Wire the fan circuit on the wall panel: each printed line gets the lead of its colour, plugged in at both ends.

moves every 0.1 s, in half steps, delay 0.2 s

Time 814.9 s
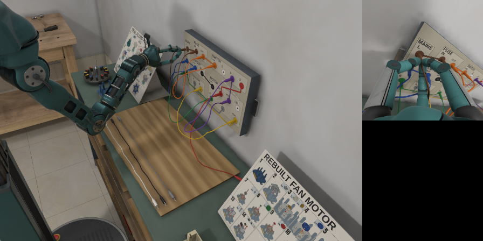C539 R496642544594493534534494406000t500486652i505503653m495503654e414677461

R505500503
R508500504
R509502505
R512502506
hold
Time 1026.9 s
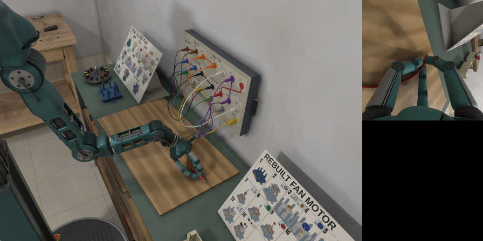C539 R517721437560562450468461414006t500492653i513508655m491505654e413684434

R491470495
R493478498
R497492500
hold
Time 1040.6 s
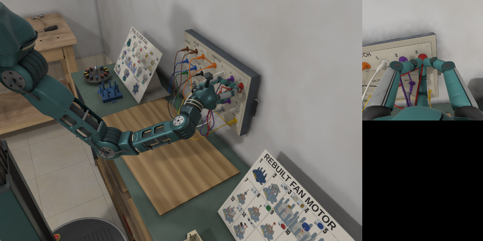C539 R545637461588500548538563432003t500490652i509505651m492505651e440671425

R499498498i491495495m509495495
Rt500507496i490494494m511494494
Rt500508496i489494494m512493493
R499500498t500509495i489493493m513493492
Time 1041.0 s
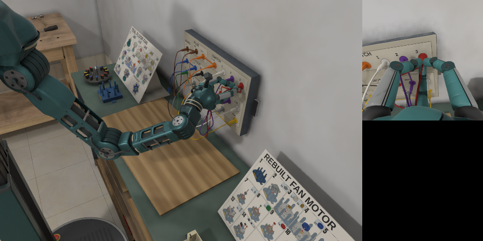C539 R545637461588500548538563432002t500491652i508505651m492505652e439671425

Rt500510495i488493492m513492491
Ri487493492
Rt500502497i495497495m506496495
Rt500489500i508505499m492505499
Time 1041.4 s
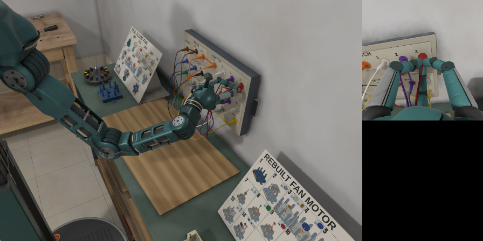C539 R545637461588500548538563432001t500491651i508505651m492504652e439671425

Rt500480501i517510501m482510501
R497498500t500480502i519511503m480511502
Ri513508502m486508502
Rt500496500m494503501
hold
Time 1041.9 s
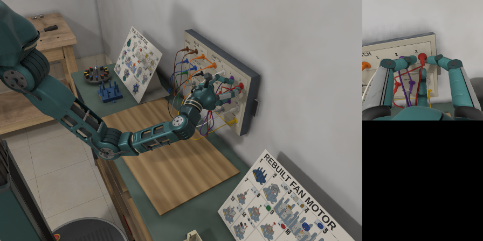C539 R545637461588500548538563432034t500473652i521512652m479512652e439671425

hold
R499500498
R495500497
R487500493
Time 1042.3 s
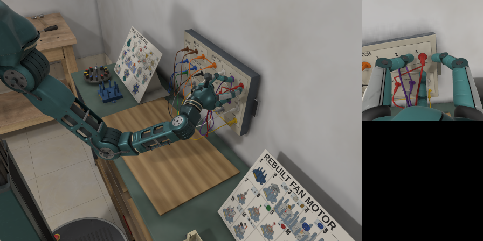C539 R545637461588500548538563432045t500469652i527516652m473516653e439671425

R478500489
R466498481
R452500472
R436500462
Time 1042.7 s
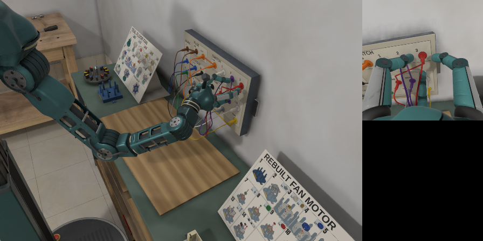C539 R542637460588500548538563432045t500470652i527516652m473516653e437673424

R425500455
R418498453
R415500453
R417500451
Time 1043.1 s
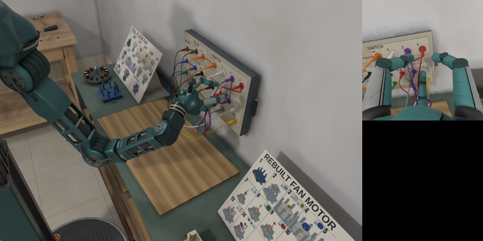C539 R530637452588500548537563432045t500470652i527516652m473516653e428678422

R421500453
R430500459
R442500467
R456500474
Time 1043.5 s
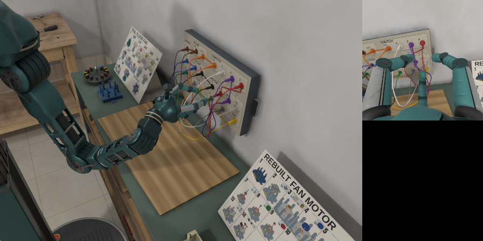C539 R512637443588500548537563432045t500470652i527516652m473516653e414683420

R469500481
R485500491
R496500498
hold
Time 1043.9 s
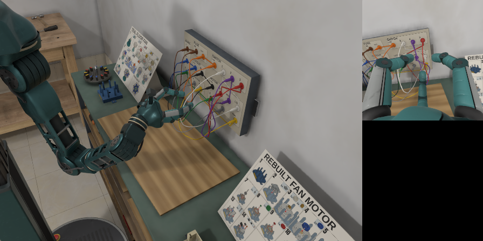C539 R501637437588500548538563432045t500470652i527516652m473516653e408685419

hold
hold
hold
hold
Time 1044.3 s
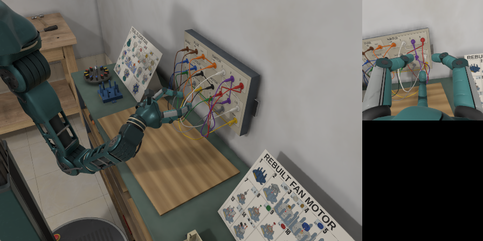C539 R501637437588500548538563432045t500470652i527516652m473516653e407685419

hold
hold
hold
hold
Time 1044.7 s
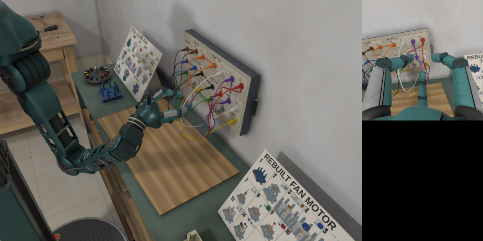C539 R501637437588500548538563432045t500470652i527516652m473516653e407685419

hold
hold
hold
hold
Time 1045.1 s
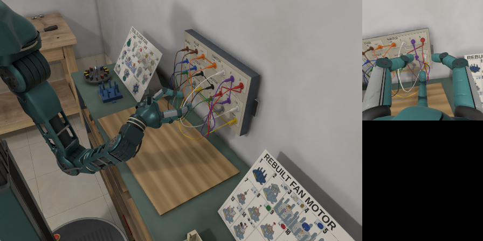C539 R501637437588500548538563432045t500470652i527516652m473516653e407685419

done
